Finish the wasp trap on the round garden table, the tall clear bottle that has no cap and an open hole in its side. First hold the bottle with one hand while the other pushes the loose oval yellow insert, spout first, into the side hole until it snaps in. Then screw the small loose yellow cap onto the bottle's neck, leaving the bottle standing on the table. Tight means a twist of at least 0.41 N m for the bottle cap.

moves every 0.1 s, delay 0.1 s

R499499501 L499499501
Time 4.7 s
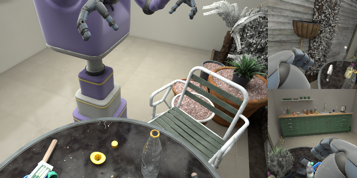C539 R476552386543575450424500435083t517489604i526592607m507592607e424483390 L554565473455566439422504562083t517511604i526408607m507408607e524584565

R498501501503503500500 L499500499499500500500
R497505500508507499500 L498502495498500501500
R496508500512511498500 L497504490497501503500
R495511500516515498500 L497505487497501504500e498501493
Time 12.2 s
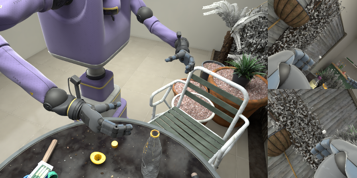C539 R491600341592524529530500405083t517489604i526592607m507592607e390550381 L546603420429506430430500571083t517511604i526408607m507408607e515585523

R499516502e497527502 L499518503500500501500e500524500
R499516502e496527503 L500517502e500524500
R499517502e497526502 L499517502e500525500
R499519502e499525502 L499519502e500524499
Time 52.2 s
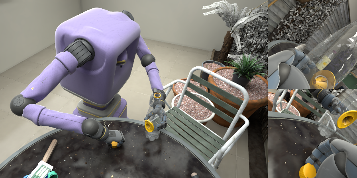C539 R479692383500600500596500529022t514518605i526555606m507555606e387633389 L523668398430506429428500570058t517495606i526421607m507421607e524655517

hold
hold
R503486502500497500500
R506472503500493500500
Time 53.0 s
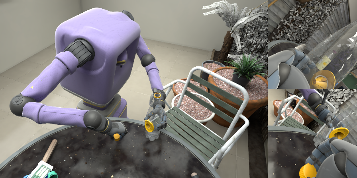C539 R483676385500600500591500542021t513518605i526555606m507555606e391629385 L523668398430506429428500570058t517495606i526421607m507421607e524655517

R511449505500487500500
R511448506500486500500
R510449506500487500500
R510449505500487500500
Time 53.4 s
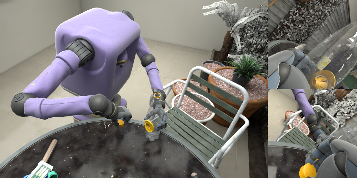C539 R488654386500600500580500559021t514519605i526555606m507555606e399620377 L523668398430506429428500570058t517495606i526421607m507421607e524655517

R511449505500487500500t509533488
R512450506500487500500
R512451506500487500500
R514452507500487500500e526456497
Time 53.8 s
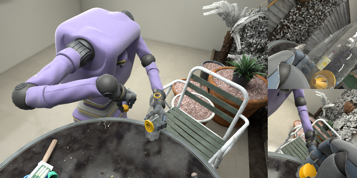C539 R494632388500600500567500574021t515518605i526555606m507555606e409603372 L523668398430506429428500570058t517495606i526421607m507421607e524655517

R519457509500486500500e532456500
R526465511500485500500t509533487e539459502
R531475512500486500500e543463505
R534485513500486500500e545470507
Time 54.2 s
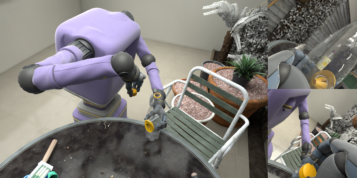C539 R503613391500600500550500587021t515518605i526555606m507555606e423584372 L523668398430506429428500570058t517495606i526421607m507421607e524655517

R535491514500487500500
R534495514501488500500
R529496512500490499500
R522496510500492499500
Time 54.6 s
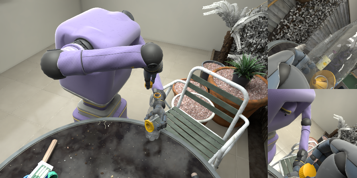C539 R518609397499600501531500595021t516518605i526555606m507555606e442573376 L523668398430506429428500570058t517495606i526421607m507421607e524655517

R511497506
R503498503500499500500
hold
hold
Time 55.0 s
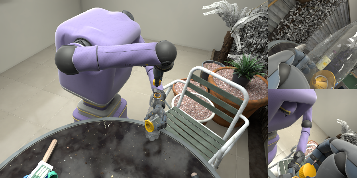C539 R524608399500600501524499597021t516518605i526555606m507555606e450572378 L523668398430506429428500570058t517495606i526421607m507421607e524655517

R503510500499500499500t510533487i500479490
R506521498
R504523499
R501518500
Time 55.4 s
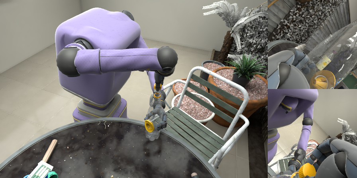C539 R526614398500600500523500597022t518518606i526555607m507555606e451573377 L523668398430506429428500570058t517495606i526421607m507421607e524655517

R499508501
hold
hold
R499499502
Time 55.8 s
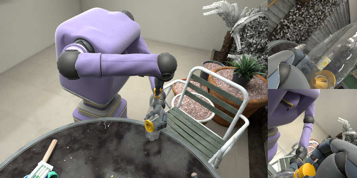C539 R526618398500600500523500597022t519518606i526555607m507555607e451575377 L523668398430506429429500570058t517495606i526421607m507421607e524655517

R499501502t505534487
R499503501
R499504501
R500505502
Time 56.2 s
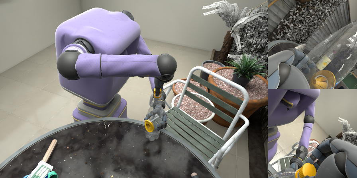C539 R526619398501600500523500597022t517518605i526555607m507555607e451575376 L523668398430506429428500570058t517495606i526421607m507421607e524655517

R500505502
R499504502
R499504501
R499498501
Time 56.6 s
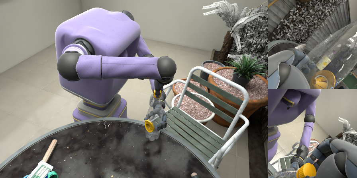C539 R526621398501600500523500597022t517518605i526555607m507555607e451576376 L523668398430506429428500570058t517495606i526421607m507421607e524655517

hold
hold
hold
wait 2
R500499501500509500500
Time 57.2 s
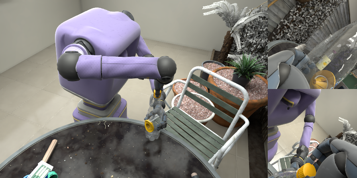C539 R526621398500600500523500597022t517518605i526555607m507555607e451576376 L523668398430506429428500570058t517495606i526421607m507421607e524655517

R500499501499520500500
R499499501499531500500 L499498502
R499499502500538500500
R499499502500541500500
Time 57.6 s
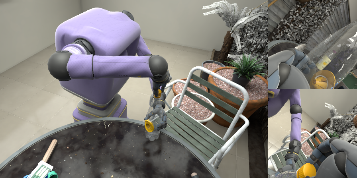C539 R527621398500600499556500583022t516518605i526555607m507555607e445575375 L523668398430506429429500570058t517495606i526421607m507421607e524655517

R500499502500541501500
R500500502500539501500
R500500502500537500500
R500501502500537500500e497461524
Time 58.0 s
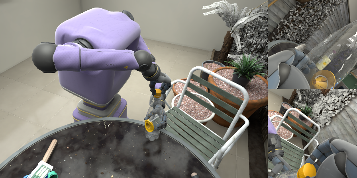C539 R527621398500600500593500536022t516518605i526555607m507555607e434570377 L523668398430506429429500570058t517495606i526421607m507421607e524655517

R500501502500536501500e506449537
R499501501500531502500
R499502501500521501500
R499502500500513501500
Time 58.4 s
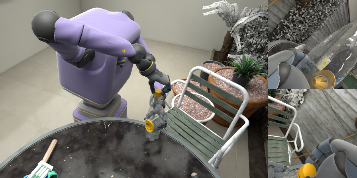C539 R527621398500600500599500489022t516518605i526555607m507555606e434551390 L523668398430506429429500570058t517495606i526421607m507421607e524655517

R498501500500509501500
R499502501499509501500
R499502502499509501500e510491511
R499502503500509501500e508498503
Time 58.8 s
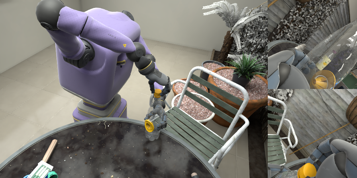C539 R527621398500600499597499474021t516518605i526555606m507555606e437544398 L523668398430506429429500570058t517495606i526421607m507421607e524655517

R499502501500509501500e507501499
R500502502500509501500e507501499
R500502502500511501500t510533487e508501499
R499502502500521502500e512502499
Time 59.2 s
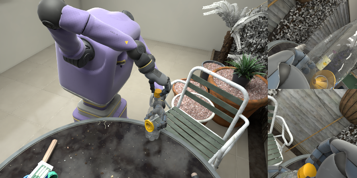C539 R527621398501600500592499461021t515518605i526555606m507555606e438543399 L523668398430506429429500570058t517495606i526421607m507421607e524655517

R499502501499531502500e518504497
R499502501499537501500e524508495
R499502500500541501500e529511493
R499502500500542501500e534516491
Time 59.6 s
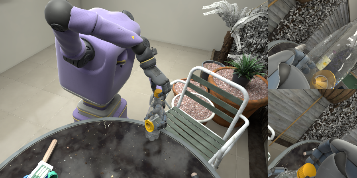C539 R527621397500600500564500423022t517518605i526555606m507555606e443545398 L523668398430506429429500570058t517495606i526421607m507421607e524655517

R499502501500542501500e537520490
R499501502500537502500e534520491 Lt500476498
R499501502500529502500e528519492
R499501502500522501500e522517494
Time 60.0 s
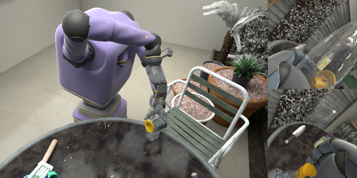C539 R527621397500600500512500401022t517518605i526555606m507555606e455551394 L523668398430506429429500570058t518495606i526421607m507421607e524655517

R499501502500517501500e517514495
R499501502500510501500
R499501502501504501500
hold
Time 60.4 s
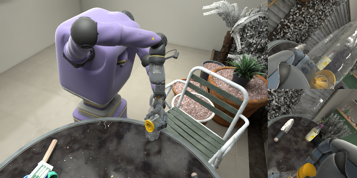C539 R527621397501600500491500400022t517518605i526555606m507555606e461556392 L523668398430506429429500570058t518495606i526421607m507421607e524655517

hold
R499499501500500500500
hold
R500499502
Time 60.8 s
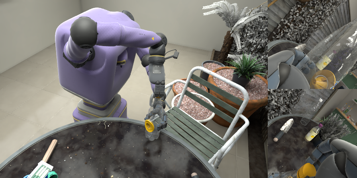C539 R527621397501600500491500400022t517518605i526555606m507555606e461556392 L523668398430506429429500570058t518495606i526421607m507421607e524655517

hold
R499498501500500500500
hold
R499499501
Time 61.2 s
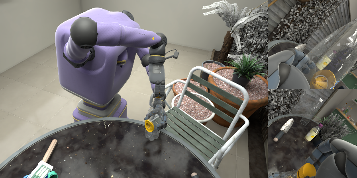C539 R527621397501600500491500400022t517518605i526555606m507555606e461556392 L523668398430506429429500570058t518495606i526421607m507421607e524655517

Lt498476498
Rt507529490i500482493m500488495
Rt503513497i500492497m500495498
Rt500499500i500501500m500501500
Rt500497500i500503500m500503500
Rt501496500i500505500m500505500
Rt501491500i500513500m500512500
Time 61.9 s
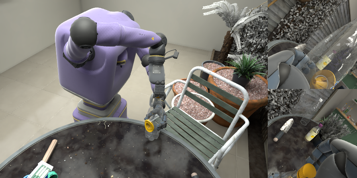C539 R527621397501600500491500400026t516515606i526557607m507557607e461556392 L523668398430506429429500570058t518495606i526421607m507421607e524655517

Rt501493500
Rt500498500i500508500
Rt500502500
hold
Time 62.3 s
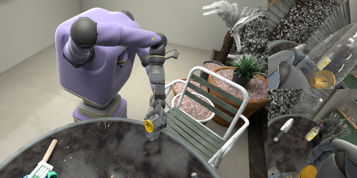C539 R527621397501600500491500400045t517509606i526568607m507568607e461556392 L523668398430506429429500570058t516495606i526421607m507421607e524655517

hold
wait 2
R500499502500494501500e501505496
R500501503501486502500
R499501502501476501500
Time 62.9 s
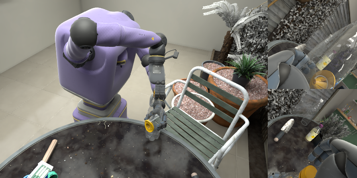C539 R527621397500600500494500400043t517511606i526569607m507569607e461557391 L523668398430506429428500570058t516495606i526421607m507421607e524655517

R499499502500466500500e477511482
R499498502500459500500
R500498501500456499500
R500498501500456499500
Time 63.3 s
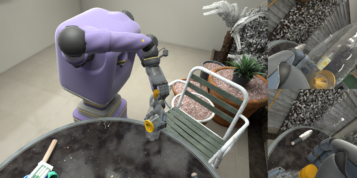C539 R527622397498600500542501409043t517511606i526569607m507569607e451561384 L523668398430506429428500570058t516495606i526421607m507421607e524655517

R499498502500456500500
R499498502500457500500
R499498502500458499500e479527486
R499498501500461499500
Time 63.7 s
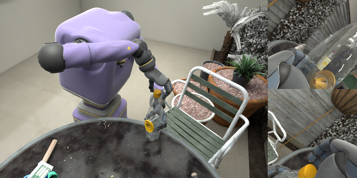C539 R527622397499600500589501454043t517511606i526569607m507569607e437571376 L523668398430506429428500570058t516495606i526421607m507421607e524655517

R499498501500463500500
R500498502500464500500 Lt501476498
R500498501500464499500
R499499501499464499500
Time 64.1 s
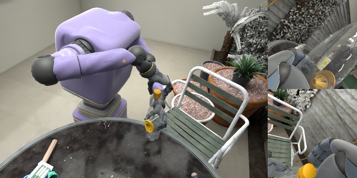C539 R527621397499600500599501510043t517511606i526569607m507569607e433579373 L523668398430506429428500570058t516495606i526421607m507421607e524655517

R499499501499464500500e514510497
R499498502500462500500
R499499501500460500500
R499498501500458499500
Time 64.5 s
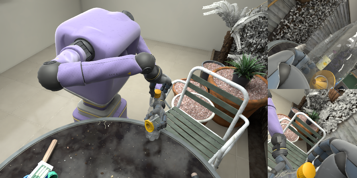C539 R527622397500600499579501561043t517511606i526569607m507569607e438583372 L523668398430506429428500570058t517495606i526421607m507421607e524655517

R499498502500459499500
R500499502500468499500
R500499501500478500500
R499499501499490500500
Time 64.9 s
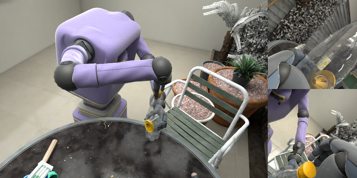C539 R527621397501600500533500594043t517511606i526569607m507569607e449584373 L523668398430506429428500570058t517495606i526421607m507421607e524655517

R499498501499498500500
hold
hold
Rt500506500i500495500m500495500
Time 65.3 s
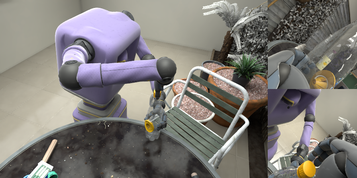C539 R527621397501600500524500597043t517511606i526569607m507569607e452583374 L523668398430506429428500570058t517495606i526421607m507421607e524655517

hold
R499499502i500495500m500495500
Rt500504500i500494500m500494500
Rt499504500i500494500m500494500
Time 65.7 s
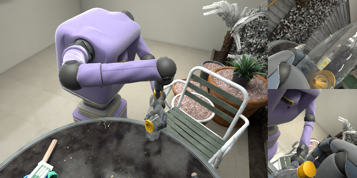C539 R527622397501600500524500597032t517516606i526564607m507564607e452583374 L523668398430506429428500570058t517495606i526421607m507421607e524655517

Ri500494500m500494500
Rt500504500i500500499m500494500
Rt500499500m500494500
Rm500494500
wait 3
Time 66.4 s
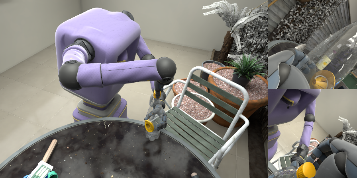C539 R527622397501600500524500597027t517517606i526559607m507559607e452583374 L523668398430506429429500570058t517495606i526421607m507421607e524655517

hold
Rt500504499i500497499m500498499
Rt501517496i500489496m500493498
Rt503529491i500481492m500489496
Rt504533487i500477489m500487495
Rt504527491i500481491m500490496
Rt505520494i500485494m500492497
Rt506522493i500484493m500491497
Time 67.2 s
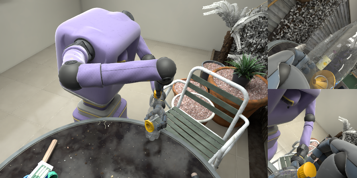C539 R527622397501600500524500597021t514521605i526557606m507557606e452583374 L523668398430506429428500570058t517495606i526421607m507421607e524655517

hold
R500498501500503500500t506523493
R500498501500512500500
R499498502499521500500
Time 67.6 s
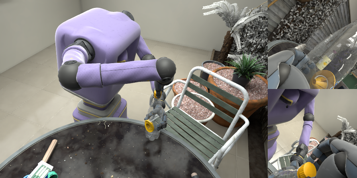C539 R527622397501600500528500596022t514520605i526557606m507557606e451583373 L523668398430506429428500570058t517495606i526421607m507421607e524655517

R499498502499529500500
R500498502500534500500
R500499501500536500500t507523493e478501497
R500499501500536500500
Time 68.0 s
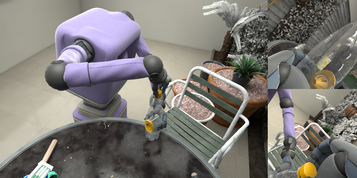C539 R527622397500600499568501573022t514520605i526557606m507557606e442583372 L523668398430506429429500570058t517495606i526421607m507421607e524655517

R500499502500536500500
R500499502500536500500
R500499501500537500500
R499499501500532500500t508523493i500484494
